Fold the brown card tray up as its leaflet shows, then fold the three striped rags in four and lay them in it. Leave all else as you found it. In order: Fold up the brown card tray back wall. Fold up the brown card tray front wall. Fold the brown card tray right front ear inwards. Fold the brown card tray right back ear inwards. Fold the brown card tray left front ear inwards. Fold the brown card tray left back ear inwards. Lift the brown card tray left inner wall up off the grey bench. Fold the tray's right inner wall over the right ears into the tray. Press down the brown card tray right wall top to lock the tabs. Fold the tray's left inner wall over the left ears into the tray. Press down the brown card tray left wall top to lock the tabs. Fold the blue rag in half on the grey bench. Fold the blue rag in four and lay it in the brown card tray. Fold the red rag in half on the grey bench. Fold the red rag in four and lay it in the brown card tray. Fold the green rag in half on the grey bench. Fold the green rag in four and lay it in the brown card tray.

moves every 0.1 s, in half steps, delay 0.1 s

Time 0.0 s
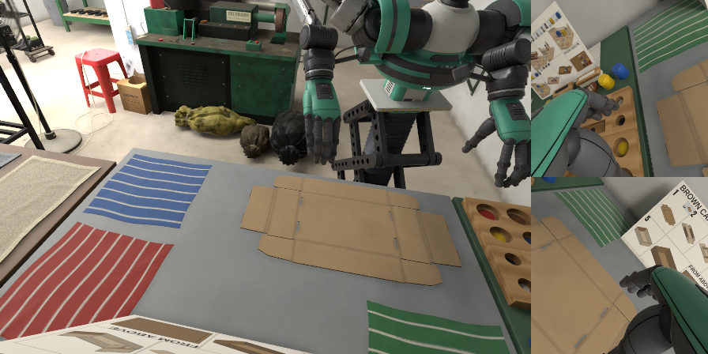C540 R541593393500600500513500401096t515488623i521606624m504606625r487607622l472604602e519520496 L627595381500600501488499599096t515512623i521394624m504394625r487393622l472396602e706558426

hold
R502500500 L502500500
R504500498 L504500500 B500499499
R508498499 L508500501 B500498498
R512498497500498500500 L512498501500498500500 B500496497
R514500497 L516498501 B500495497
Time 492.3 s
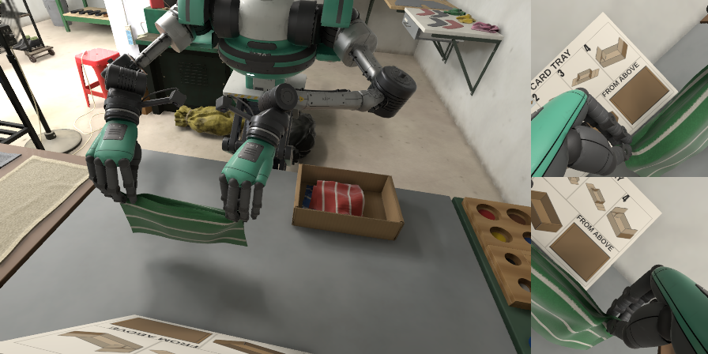C540 R443602354501596472505472404000t515538625i522553626m504553626r487547621l472549609e404588463 L493603345489596475537527589000t514463624i521451625m504450626r488453622l472451609e581573422

hold
R500510504498500500500 L500510502498500502500
R502522506494500500500 L502522506496500502500
R501530508494500500500 L501528508494500502500
R501528508494500500500 L501528508494500502500
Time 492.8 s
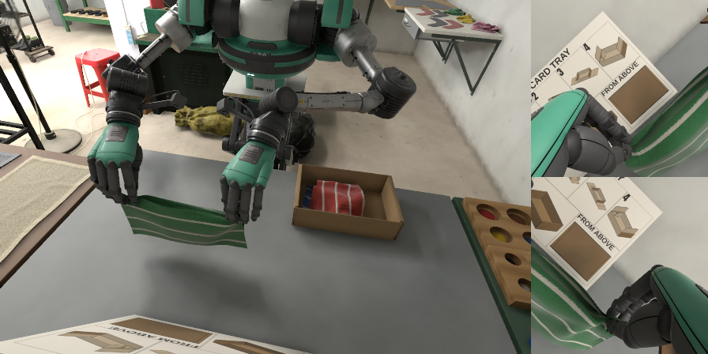C540 R443604355501595470505470405000t515538625i522553626m504553626r487547621l472549609e404590465 L493606346488596473537529588000t514463624i521451625m504450626r488453622l472451609e582576423

R499528508494500500500 L502528506494500504500
R501528508492500499500 L501528508494500504500
R501524514492500499500 L503522514492500501500
R503520520492500499500 L505520522492500501500
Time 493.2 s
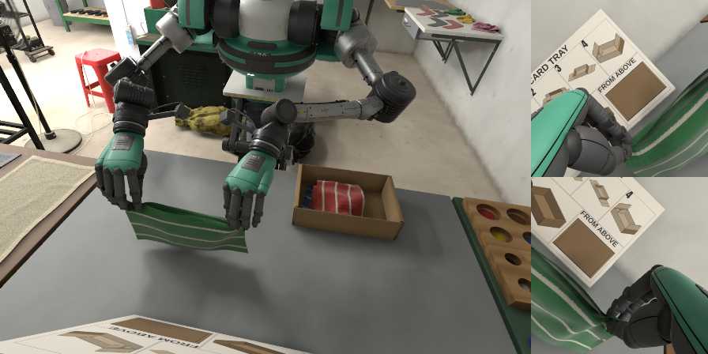C540 R443609356502594466505466406000t515538625i522553626m504553626r487547621l472549609e403593468 L493611347487594469536533587000t514463624i521451625m504450626r488453622l472451609e584579425

R504516526494500500500 L504518526494500504500
R504516528494500500500 L504516526494500504500
R506512526494498500500 L504512526
R506510526 L504508526496500502500
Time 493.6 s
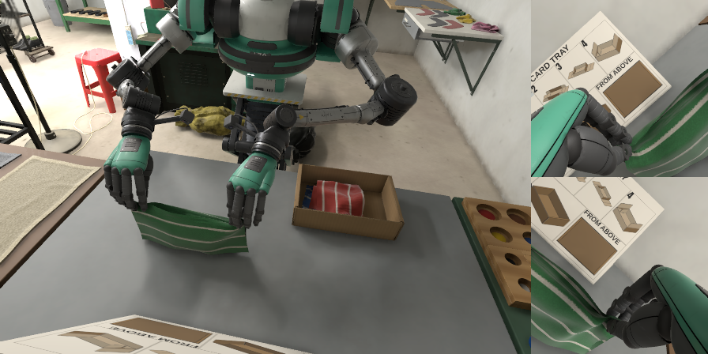C540 R444613361502592461505461408000t515538625i522553626m504553626r487547621l472549609e401596475 L494615352485592464536539585000t514463624i521451625m504450626r488453622l472451609e588583428

R504506526498500498500 L504506528e517504509
R506506528496500498500 L506506526498500502500e517502509
R504508528496500500500 L504506528498500500500e515504509
R504506528 L504506526496500502500e513508511
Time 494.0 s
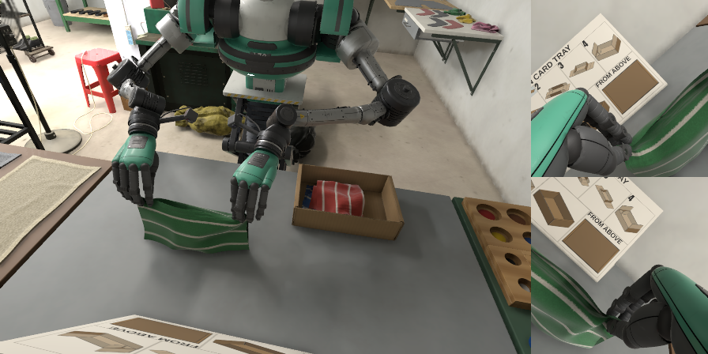C540 R445615365503591459505459409000t515538625i522553626m504553626r487547621l472549609e399597479 L495616357484591463535541584000t514463624i521451625m504450626r488453622l472451609e590584430

R504508526496500500500 L504510528496500502500e513510513
R504512528496500500500 L506512526496500502500
R504514528496500500500 L506512526496500502500
R504514528496500500500 L506512526496500502500
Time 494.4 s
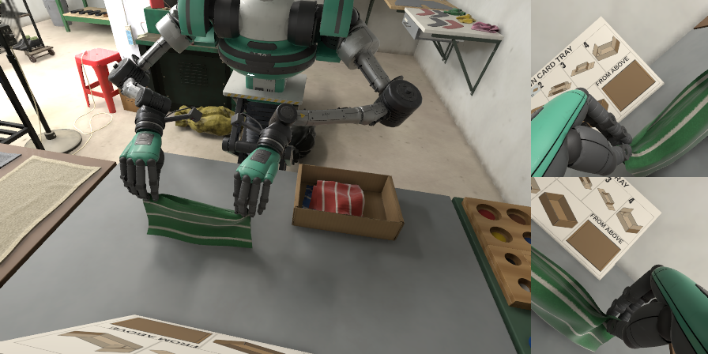C540 R446617372502590456505456410000t515538625i522553626m504553626r487547621l472549609e397599486 L496618363483590460535544583000t514463624i521451625m504450626r488453622l472451609e594586433

R506512526494500500500 L504512528496500502500
R506512526 L504514528496500502500
R504514526496500500500 L504514526496500502500
R504514524 L504514524
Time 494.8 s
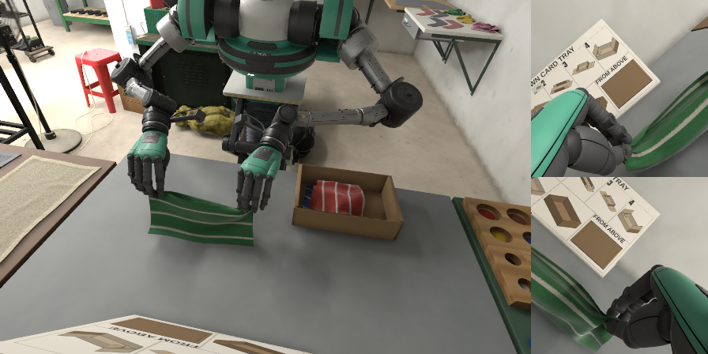C540 R447619377502588453505453412000t515538625i522553626m504553626r487547621l472549609e396600491 L497621368482588457534547582000t514463624i521451625m504450626r488453622l472451609e597589436

R504516524496500500500 L504516524498500500500
R504516524 L505516522496500502500
R504518524498500500500 L505518522
R505516522496500500500 L505516522496500502500
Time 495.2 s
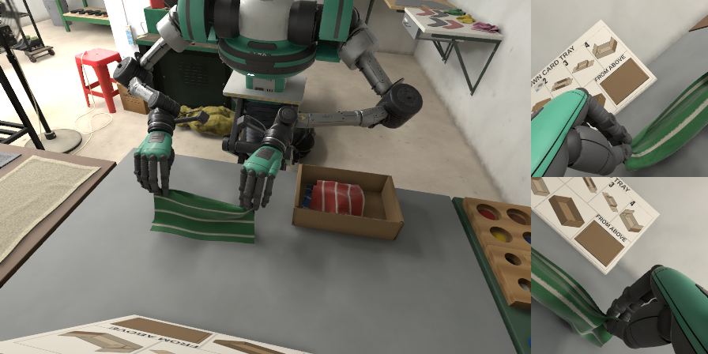C540 R448623382502587451505451413000t515538625i522553626m504553626r487547621l472549609e396601496 L498624373481587455534549580000t514463624i521451625m504450626r488453622l472451609e598591439

R505516520 L503516520e507504509
R503516518496500500500 L503516518
R503516516 L503516516498500500500
R503516516498500500500 L503516518496500502500
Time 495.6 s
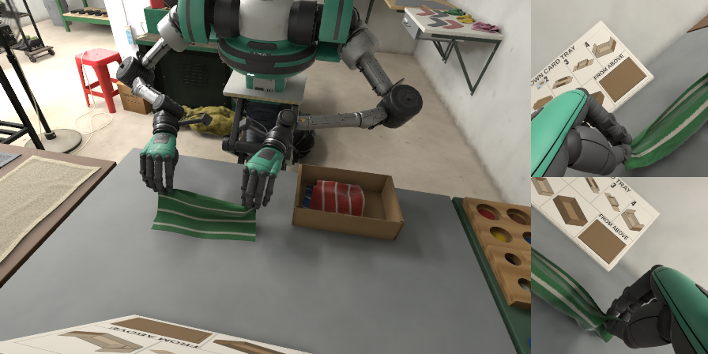C540 R449626386503586449505449414000t515539625i522553626m504553626r487547621l472549609e396603501 L498627377480586454534550580000t514461624i520454624m504449626r488453622l472451609e600592441

R503514518496500500500 L503514516
R503514518e499500520 L503514516498500502500
R503516516 L503516514
R503516514 L503516514498500500500
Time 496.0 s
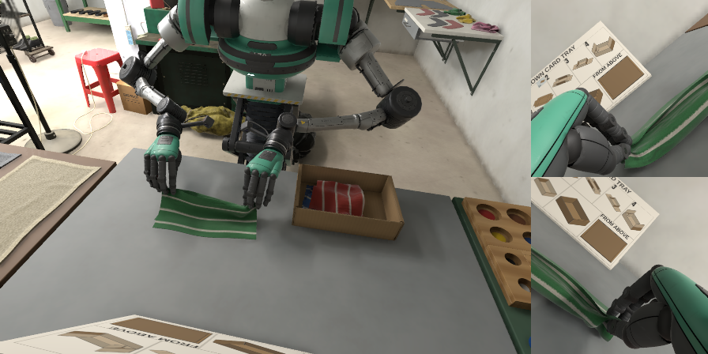C540 R449629389503585447505447415000t515539625i522553626m504553626r487547621l472549609e396603504 L499630380479585452533553578000t514461624i520454624m504449626r488453622l472451609e601594443

R503516514 L503516514
R501512514 L503512514
R501508510 L501508510
hold
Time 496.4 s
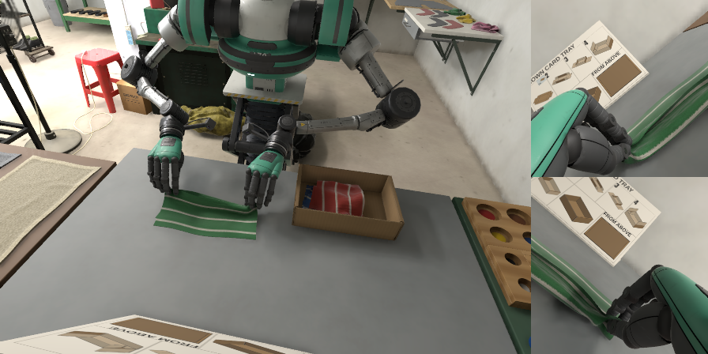C540 R450632392503585447505447415000t515539625i522553626m504553626r487547621l472549609e397604507 L500633383479585451533553578000t514461624i520454624m504449626r488453622l472451609e601595445

hold
hold
hold
R500500502502500500500i498490496m500494497 L500500502502500498500
R500500504504500500500t501507497i499500499m500503499r499509502l497508502 L502500504504500498500t502497499i501494502m500495500r499490502l497491502
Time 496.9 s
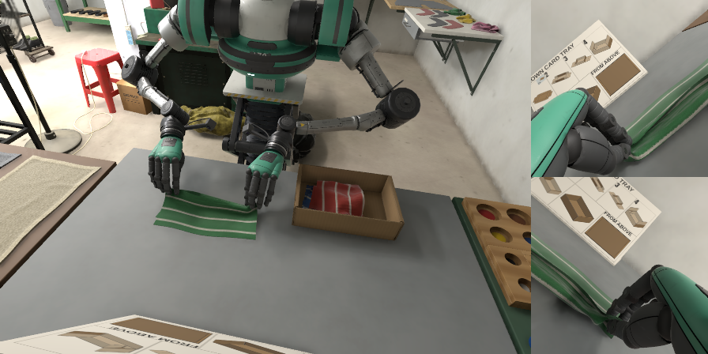C540 R450632392503585448505448415000t515539625i522553626m504553626r487547621l472549609e397604507 L500633383480585452533552578000t514461624i520454624m504449626r488453622l472451609e601595445

R502500506506500500500t500487500i499516501m500516500r499522502l497521503 L502500506506500498500t501517501i501475504m499477501r498475503l498479503
R502498506506500500500t500472500i500526501m501528500r498532502l500534500 L502498506506500498500t501531501i502461502m500466501r499466501l499467501
R502498506508500501500t500469500i500528499m501523500r500528499l502526499 L500498506506500496500t501532500i500465499m500474499r500470499l502473499
R500500506508500501500t500480499m500515499r502516498 L500500506506500496500t500520499m500486498r502483497l502483498
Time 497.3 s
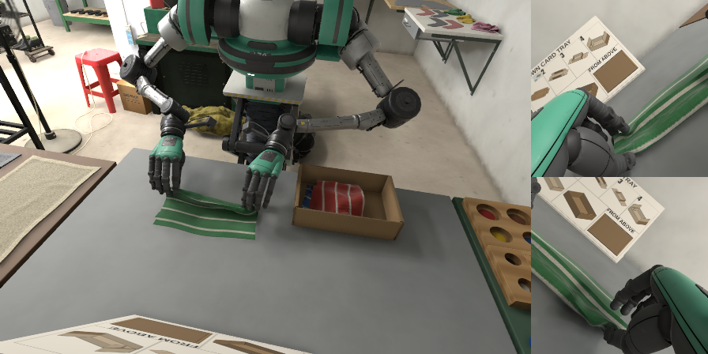C540 R450632393502587451505451413045t515517625i521576627m504577626r486577623l470579611e396602506 L500633385481587455534549580050t515485625i522421628m504419627r486421624l470420612e601594444

R501500508510500501500m500507499r502508498l502507498 L501500510510500497500m500493498r501491498l502490497
R501500512512500501500 L501500512512500495500t500503500
R503500514514500501500 L503500514514500495500r500498500
R503500514516500501500 L501500514514500495500
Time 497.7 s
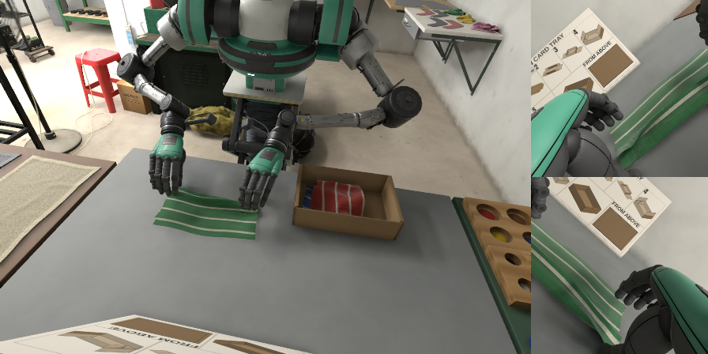C540 R450632396502591459505459409060t515509624i521584625m504584625r488585621l472586609e394601504 L500634387484591462535541584066t515494624i521413625m504413625r487412622l473414610e601593443

R503500514516500501500l500501500 L503500514514500495500
R501500514514500501500 L501500514513500493500
R503500516514500501500 L501498516513500493500
R503498516514500501500 L501496516512500495500e497488488
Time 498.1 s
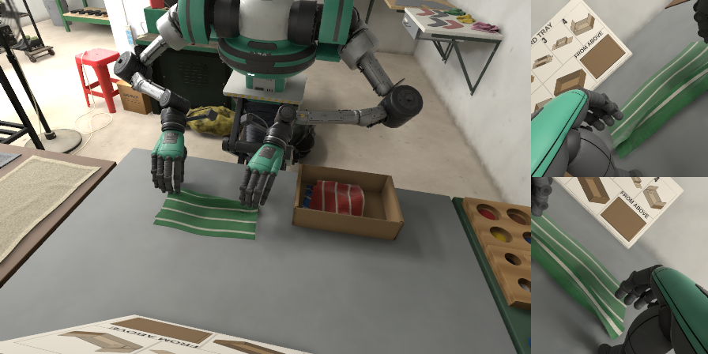C540 R451633399502594467505467406060t515509624i521584625m504584625r488585621l472587609e393599503 L501634390487595470537533587066t515494624i521413625m504412625r487412622l473414610e601592442

R503496516514500501500 L503496516512500495500
R503496516514500501500 L503498516512500495500
R503496516514500501500 L503498518512500495500
R503496516512500501500 L503496516512500495500
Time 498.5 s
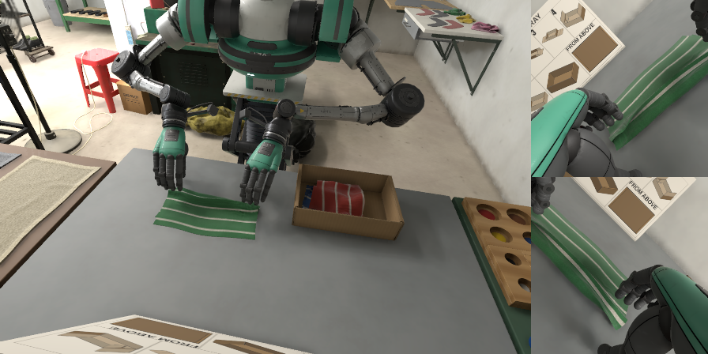C540 R452632403501597478505478403060t515509624i521584625m504584625r488585621l472587609e392598501 L501634394491597479538522590066t515494624i521413625m504412625r487412622l473414610e600590440

R501490512510500501500 L501490512510500495500
R501484510508500501500 L501484510508500497500
R501480508508500501500 L501482508506500498500
R501480508508500501500e495490486 L501480508506500496500
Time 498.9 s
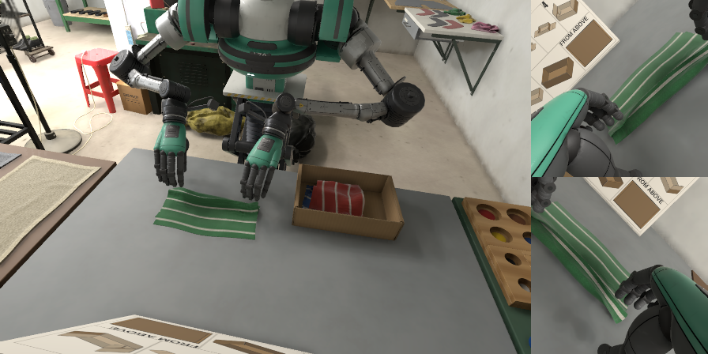C540 R452630405501599483506483402060t515509624i521584625m504584625r488585621l472587609e392597500 L502632396493599485538516591066t515494624i521413625m504412625r487412622l473414610e600590439

R500468500506500500500e495488480 L500468502506500496500
R498458494506500500500 L498456494506500498500
R499450488506500500500 L499450490506500498500
R499454490 L499454490
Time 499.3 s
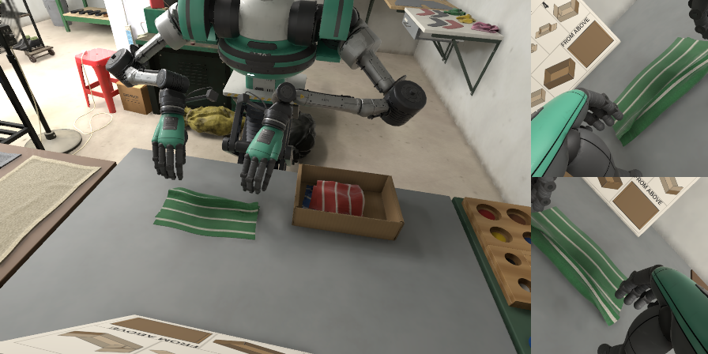C540 R452622405501599488506488401060t515509624i521584625m504584625r488585621l472587609e391595494 L502624396495599490538511592066t515494624i521413625m504412625r487412622l473414610e599586436

R500468494502500500500 L498470494
hold
R500498500
hold
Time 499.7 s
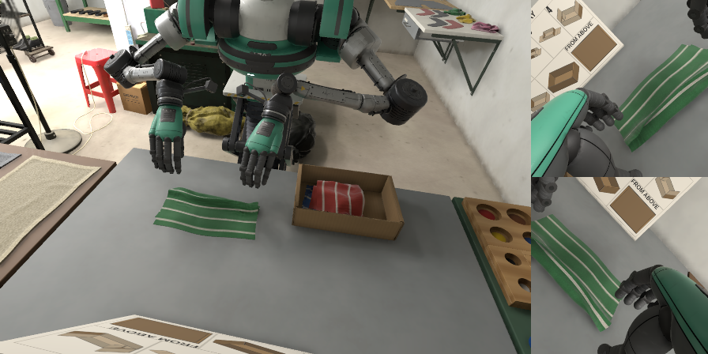C540 R452618404501599489506489401060t515509624i521584625m504584625r488585621l472587609e392595492 L502620395496599490538511592066t515494624i521413625m504412625r487412622l473414610e598585435

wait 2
R488488503 L492498493502514498500
R475476508 L485496485502526498500
R467470510 L481494479502532498500
R467470510 L481496481502534498500
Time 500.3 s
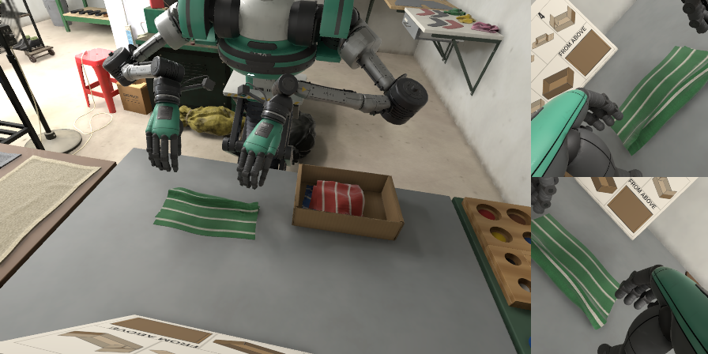C540 R449615405500599489506489401060t515509624i521584625m504584625r488585621l472587609e389591494 L500619393496600492549509587066t515494624i521413625m504412625r487412622l473414610e598584434

R467470510 L481496481504534498500e497480488
R469470510502498500500 L481494481504534498500
R469472510 L481496483502534498500
R469470510 L479496483502532498500
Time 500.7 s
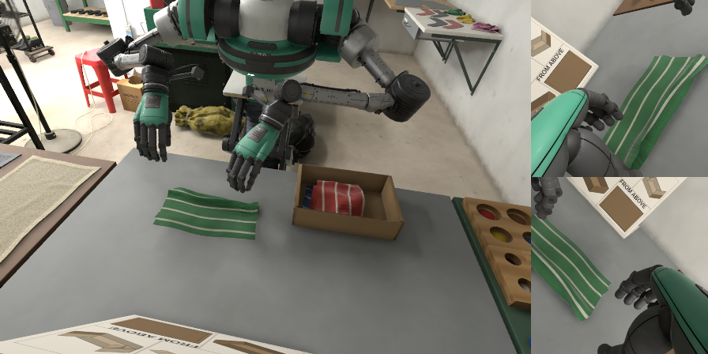C540 R442610407500599490507490401060t515509624i521584625m504584625r488585621l472587609e385585498 L496619390496600496568506573066t515494624i521413625m504412625r487412622l473414610e596581432

R469470512 L479500485502530498500
R467470510 L477506486502530498500
R467472510 L477510488500530498500
R469474510 L477510488500530498500
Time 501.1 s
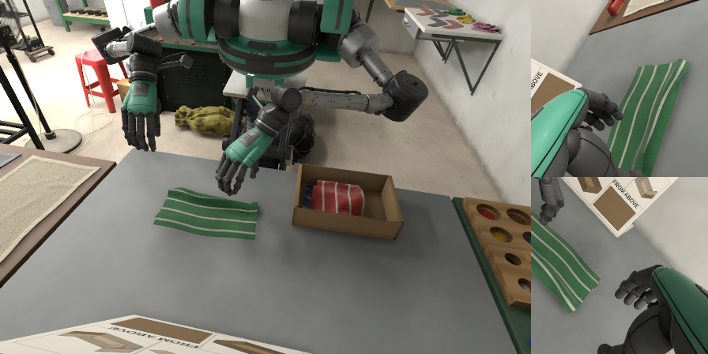C540 R436604409500599490507490401060t515509624i521584625m504584625r488585621l472587609e381577503 L491620387497600498582504556066t515494624i521413625m504412625r487412622l473414610e592580429

R473474510 L479510491500530498500
R473476508 L477510490500530500500
R473478508 L477510488500530498500
R471478510 L477510488500530498500
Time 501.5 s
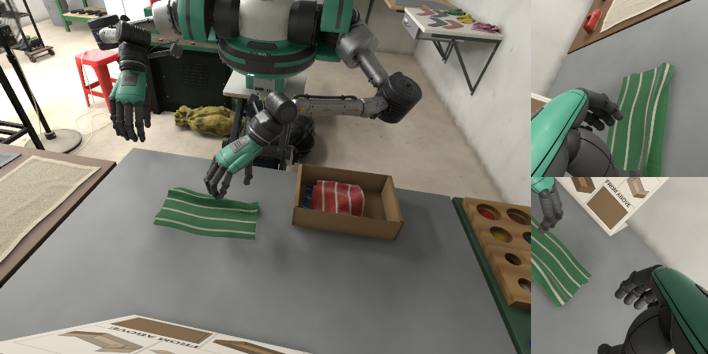C540 R430599411500599490507490401060t515509624i521584625m504584625r488585621l472587609e379567509 L487622385497600499593503538066t515494624i521413625m504412625r487412622l473414610e587580427

R473478510 L477510488500530498500
R473476508e500376532 L477510490500528498500
R473476508e508380533 L477510490500528498500
R471476510498502498500e516406533 L477510488500530498500
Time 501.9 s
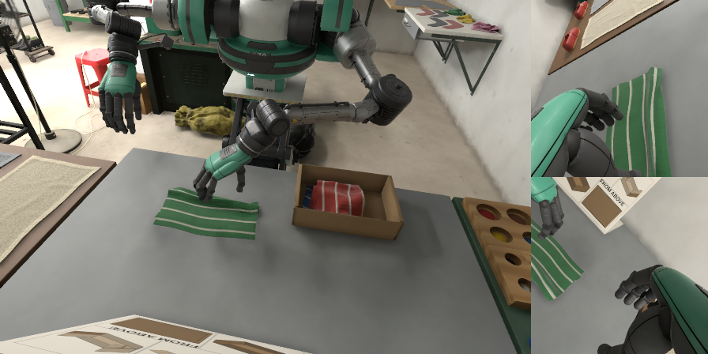C540 R425595413500599490508490401060t515509624i521584625m504584625r488585621l472587609e378545515 L482624382499600500598501518066t515494624i521413625m504412625r487412622l473414610e579581424

R473476510e516434531 L477508488500530498500
R473478510 L477510490500528498500
R478480507 L478518493500526498500
R482484505 L482530493500522498500
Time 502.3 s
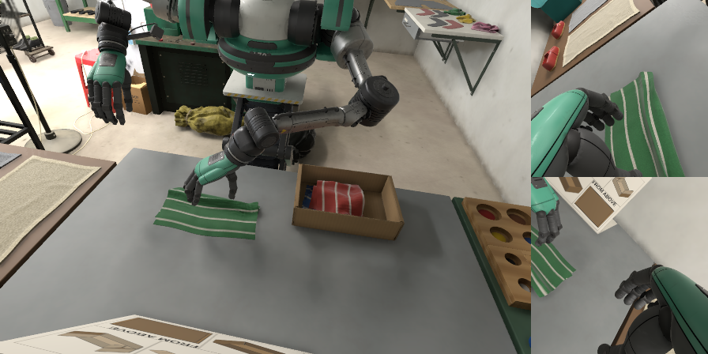C540 R420590414501599489507489401060t515509624i521584625m504584625r488585621l472587609e381534521 L477626380500600500600500497066t515494624i521413625m504412625r487412622l473414610e570580422

R486486503 L484536495500520500500
R488486503 L484534495500518500500
R494490502 L490520497
L496506500
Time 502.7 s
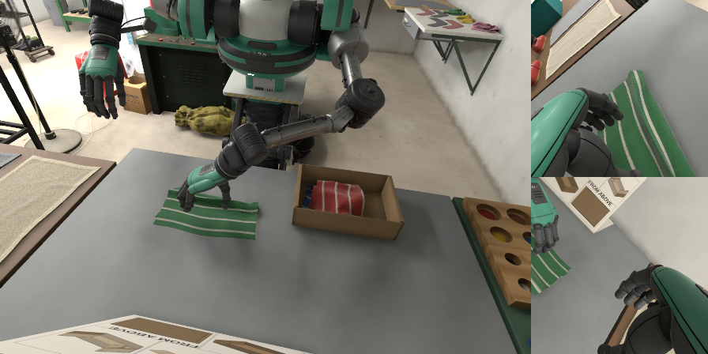C540 R417587415501599489507489401060t515509624i521584625m504584625r488585621l472587609e382532523 L474633379501600501599499484066t515494624i521413625m504412625r487412622l473414610e563582422

hold
hold
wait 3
R502500500
hold
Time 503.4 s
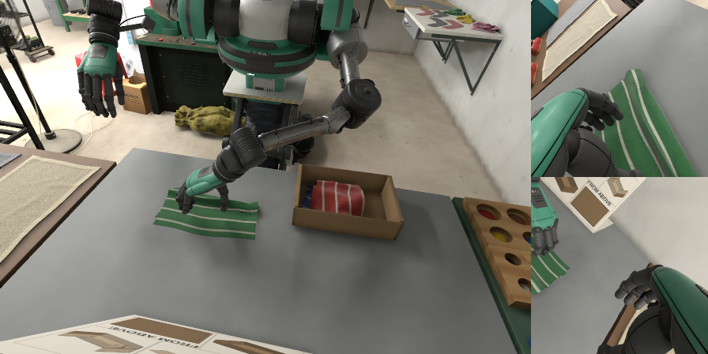C540 R417587415501599489507489401060t515509624i521584625m504584625r488585621l472587609e382532523 L474633379501600500599499484066t515494624i521413625m504412625r487412622l473414610e563582422

hold
L500500500500502500500
R500500502
L500502500500500500500
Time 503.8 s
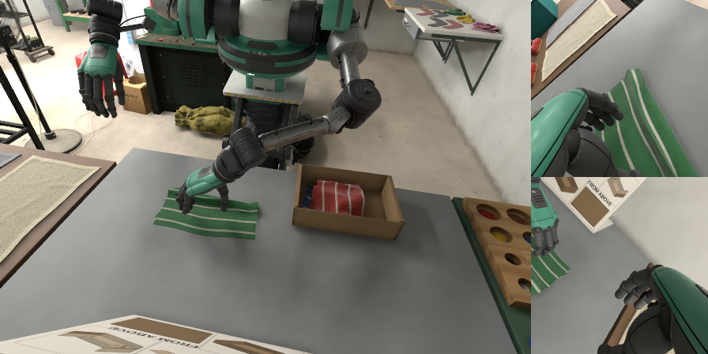C540 R417587415501599489507489401060t515509624i521584625m504584625r488585621l472587609e382532522 L474633379501600500598499483066t515494624i521413625m504412625r487412622l473414610e563582422

L502508500500496500500
L504512500500494500500
L504514500500494500500
L504514500500494500500
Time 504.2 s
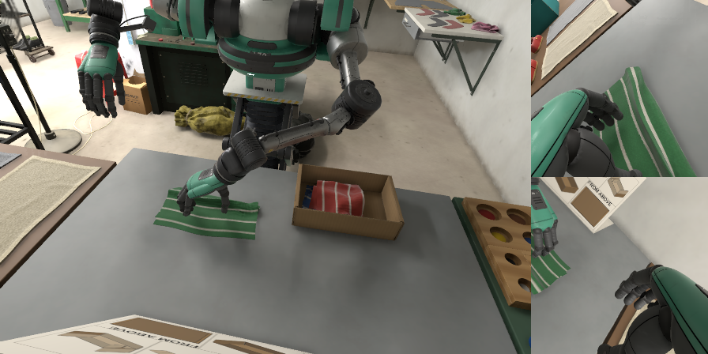C540 R417587415501599489507489401060t515509624i521584625m504584625r488585621l472587609e382532523 L474635379501600500599499485066t515494624i521413625m504412625r487412622l473414610e563583422

L502514500
L500512500
L500510500
L500508500
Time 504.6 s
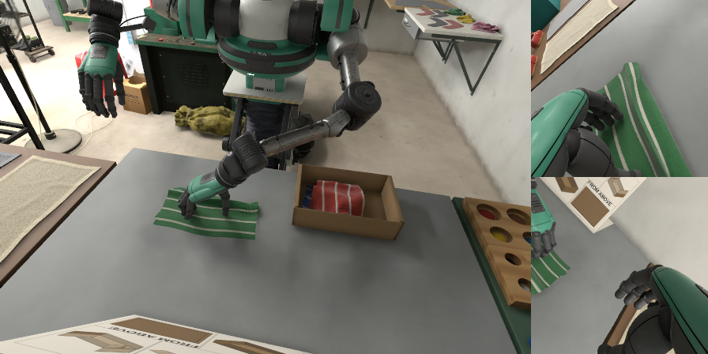C540 R417587415501599489507489401060t515509624i521584625m504584625r488585621l472587609e382532523 L474638379501600501599499487066t515494624i521413625m504413625r487412622l473414610e564584423

hold
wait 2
Lt500494500i500506500m500505500r500505500l500500499
Ll500500499
hold
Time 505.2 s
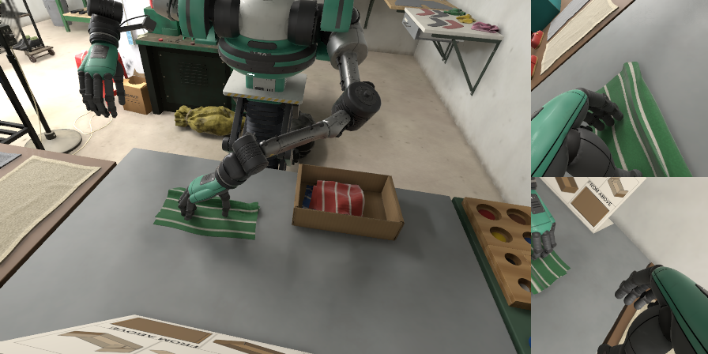C540 R417587415501599489507489401060t515509624i521584625m504584625r488585621l472587609e382532523 L474638379500600500599500487062t515492624i521415625m504414625r487414622l473416611e564584423

Lt500495500i500505500m500505500r500505500
Lt500495500i500505500r500505500l499497498
Li500505500m500504500r500505500l499496498
Lt500496500i500505500m500504500r500505500l499492498
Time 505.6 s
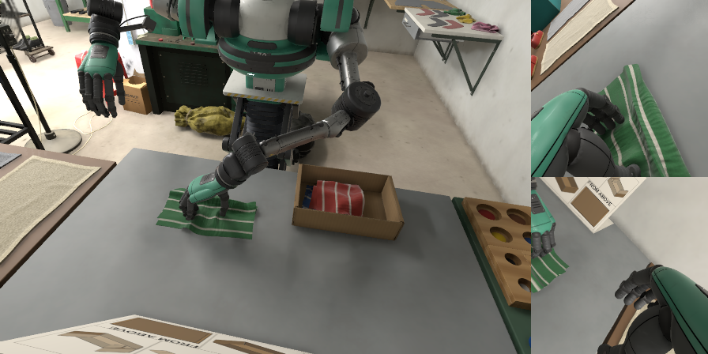C540 R417587415501599489507489401060t515509624i521584625m504584625r488585621l472587609e382532523 L474638379500600500599500488052t515487624i521420625m504420625r487420622l474418611e564584423

Lt500496500i500505500m500504500r500505500
Lt500496500i500505500m500504500r500505500
Lt500496500i500505500m500504501r500506500
Lt500496500i500505500m500504501r500506500
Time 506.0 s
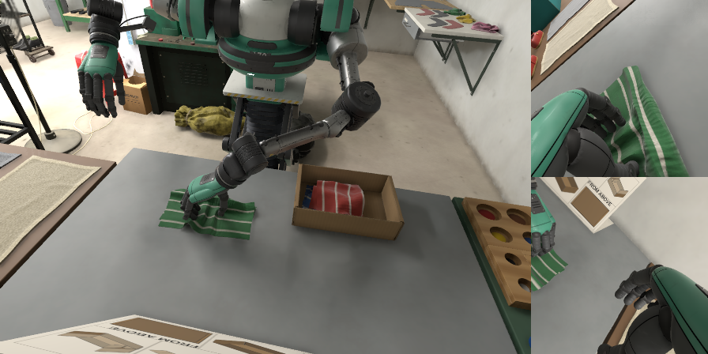C540 R417587415501599489507489401060t515509624i521584625m504584625r488585621l472587609e382532523 L474638379500600500599500488044t515484624i521424625m504425625r487426622l473410609e564584423

L502506500t500496500i500505500m500504500r500506500
Lt500496500i500505500m500505500r500506500
Lt500496500i500505500m500505500r500506500
Lt500496500i500505500m500504500r500506500
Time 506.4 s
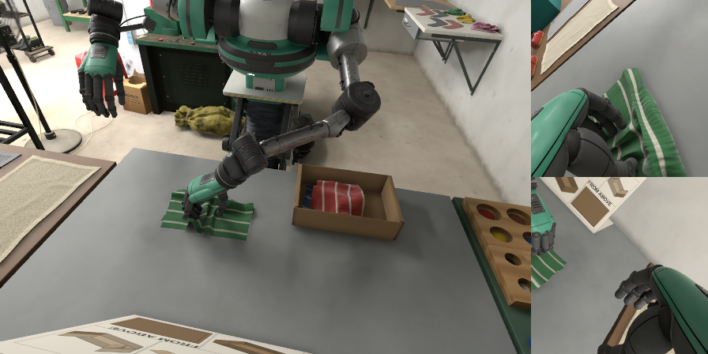C540 R417587415501599489507489401060t515509624i521584625m504584625r488585621l472587609e382532523 L474638379500600500599500488035t515480624i521430625m504430625r487434622l473410609e564584423

Lt500496500i500505500m500505500r500506500
Lt500496500i500505500m500505500r500506500
Lt500495500i500505500r500506500
Lt500495500i500505500m500505500r500506499
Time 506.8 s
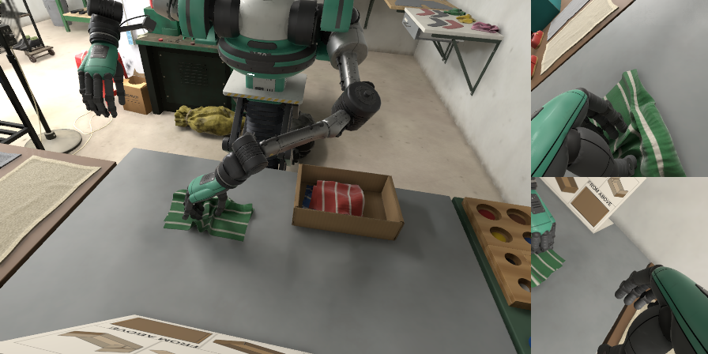C540 R417587415501599489507489401060t515509624i521584625m504584625r488585621l472587609e382532523 L474638379500600500599500488026t515477625i521435625m504436625r488441622l472410609e564584423

Lt500495500i500505500m500505500r500506499
Lt500495500i500505500r500506500
Lt500495500i500505500m500505500r500505500
Lt500494500i500505500m500504500r500505500
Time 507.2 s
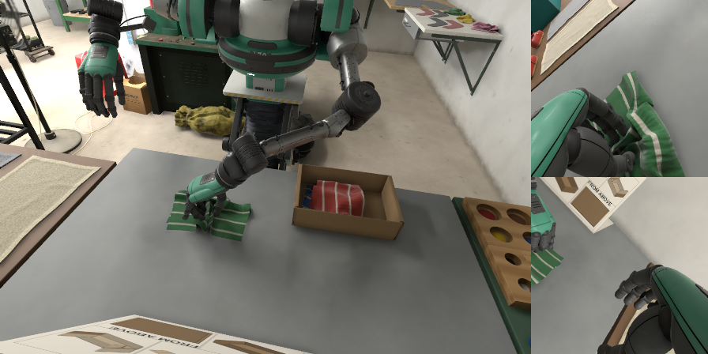C540 R417587415501599489507489401060t515509624i521584625m504584625r488585621l472587609e382532523 L474638379500600500599500488016t515472625i521441625m504441625r488448622l472410609e564584423

Lt500494500i500505500m500504500r500505500
Lt500494499i500506500m500505500
Lt501493499i500506499
Lt501492499i500507499m500505500
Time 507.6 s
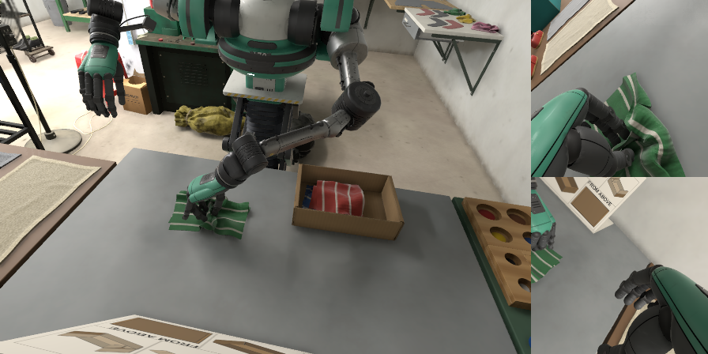C540 R417587415501599489507489401060t515509624i521584625m504584625r488585621l472587609e382532523 L474638379500600500599500488008t514469625i521446626m504446625r487452622l472410609e564584423

Lt501497499i500502499m500505500
Lm500506500
Lt501493498i500505498m500501499
Lt501487497i500505498m500501498
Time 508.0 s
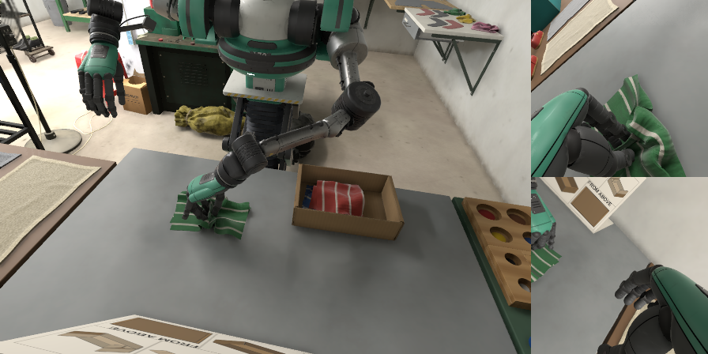C540 R417587415501599489507489401060t515509624i521584625m504584625r488585621l472587609e382532523 L474638379500600500599500487006t515470625i521449626m504450626r488453622l472410609e564584423

Lt501482496i499506498m500501499
Li499506498m500503499
hold
Lt502483495
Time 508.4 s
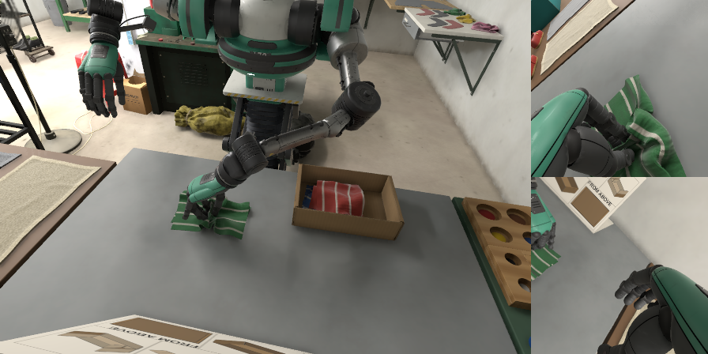C540 R417587415501599489507489401060t515509624i521584625m504584625r488585621l472587609e382532523 L474638379501600500599499488004t515468625i521449626m504449626r488453622l472410609e564584423

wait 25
L500506500t502480494i499510496m501504498
L500504500
hold
L502502500
L502500500
L500498500
L500490500
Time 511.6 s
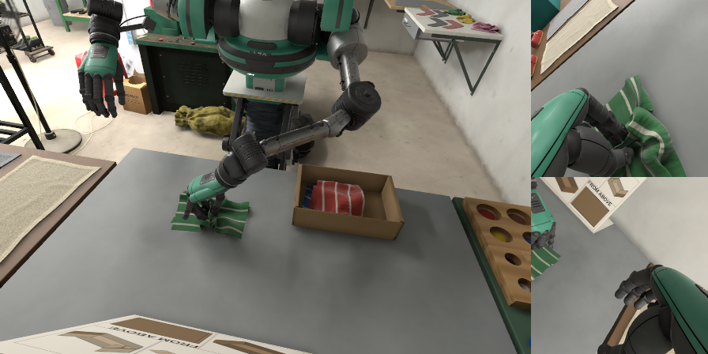C540 R417587415501599489507489401060t515509624i521584625m504584625r488585621l472587609e382532523 L474638379501600500599499487004t515467625i521449626m504449626r488453622l472410609e564584423

L500480500
L500474500e509484493
L500472502
L500474502
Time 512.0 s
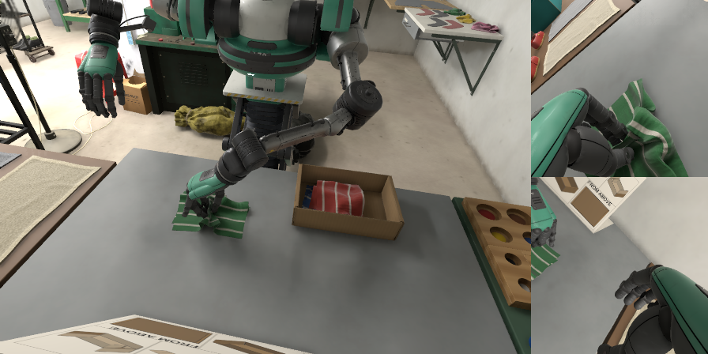C540 R417587415501599489507489401060t515509624i521584625m504584625r488585621l472587609e382532523 L474634379501600500599499488004t515467625i521448626m504449626r488453622l472410609e565582422

L500472500
L500474500
R500500500 L500474500
L502468500
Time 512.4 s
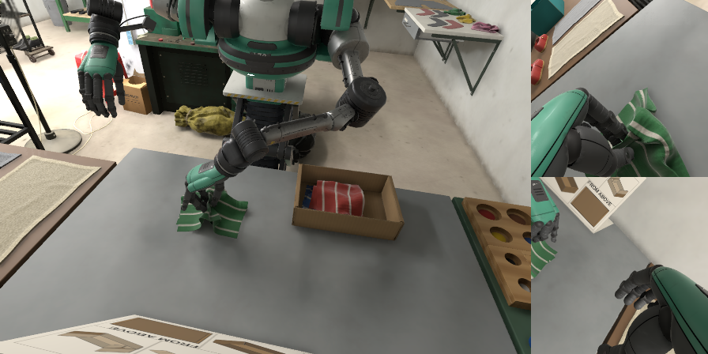C540 R417587415501599489507489401060t515509624i521584625m504584625r488585621l472587609e382532523 L474629379501600500599499488004t515467625i521448626m504449626r488453622l472410609e565580421

L504464500500500502500
L504460502
L502460502500502502500
L502460502500502502500
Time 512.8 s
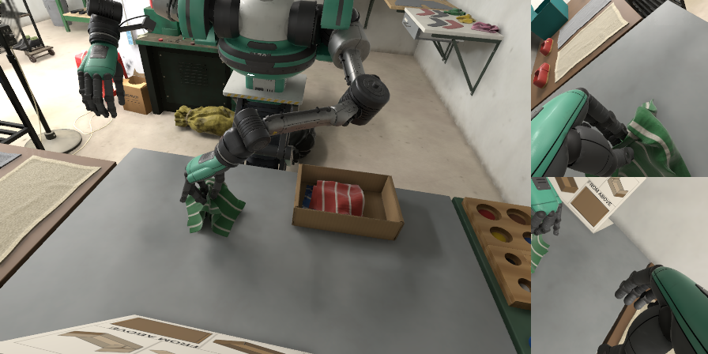C540 R417587415501599489507489401060t515509624i521584625m504584625r488585621l472587609e382532523 L475621379500600500599500488004t515467625i521448626m504449626r488453622l472410609e567578420

L502460502
L504460502500500502500
L504460502502500504500
L504460502
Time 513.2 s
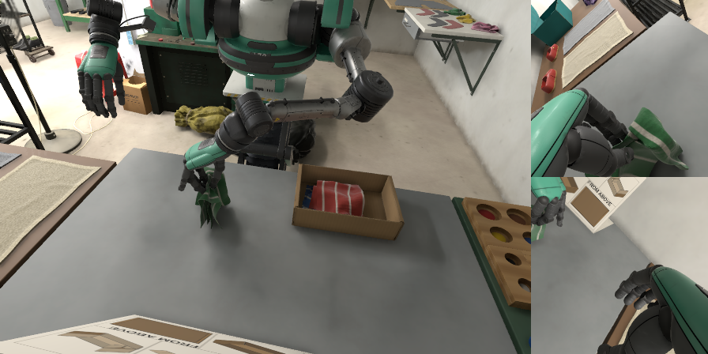C540 R417587415501599489507489401060t515509624i521584625m504584625r488585621l472587609e382532523 L475613379498600500599502487004t515467625i521448626m504449626r488453622l472410609e568575420

L504460500
L514460501500502504500
L526464504500502506500e528488502
L532464504502500506500e536488504
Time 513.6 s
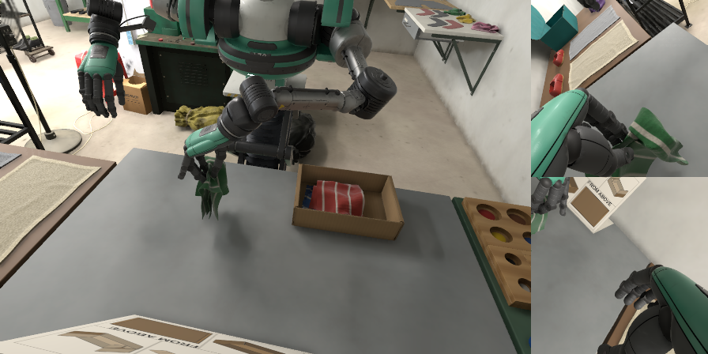C540 R417587415501599489507489401060t515509624i521584625m504584625r488585621l472587609e382532523 L477605379495600501599505486004t515467625i521448626m504449626r488453622l472410609e571573420

L534462502502500506500
L532464504502502506500
L530466504502502506500
L518478503
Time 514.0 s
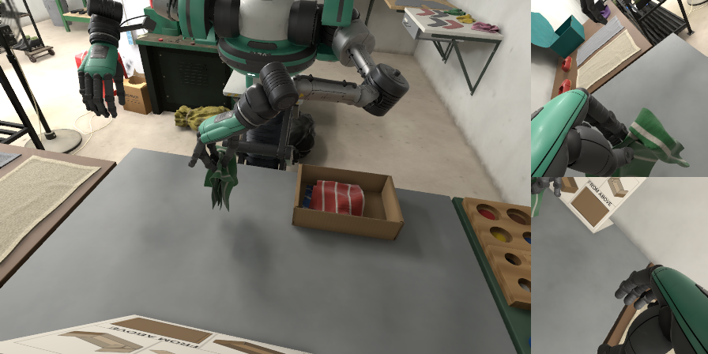C540 R417587415501599489507489401060t515509624i521584625m504584625r488585621l472587609e382532523 L483598380491600501599509486004t515467625i521448626m504448626r488453622l472410609e577571421

L508490501
L500498500500500500500
hold
hold
